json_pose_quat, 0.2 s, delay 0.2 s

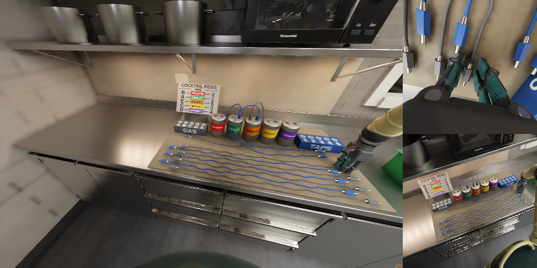R 703 -681 31, -1 1 -100, 100 -9 -1, 29. Base. Camera 137 11 604, 80 10 -60, 13 -99 0
{"arm": {"position": [0.703, -0.681, 0.031], "rotation": [0.009, -0.739, -0.674, -0.001], "gripper": 0.029}, "base": [0.000, 0.000, 0.000]}

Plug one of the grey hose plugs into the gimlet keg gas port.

{"arm": {"position": [0.702, -0.681, 0.030], "gripper": 0.000}}
